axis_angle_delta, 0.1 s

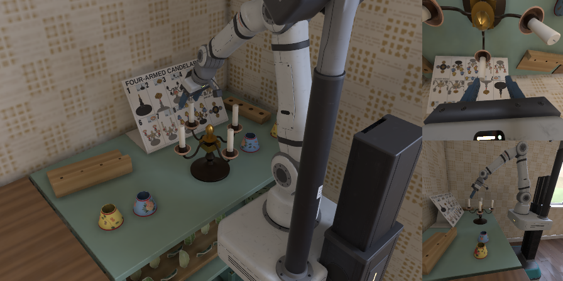R 571 -27 265, 49 5 -87, -11 99 0, 57. Base. Camera -419 694 928, 64 -53 -56, -64 -77 -1

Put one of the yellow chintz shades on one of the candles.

position: -1.2 5.4 -0.7; rotation: -0.05 0.51 0.86 5.5; gripper: 7.3
base: 0.0 0.0 0.0
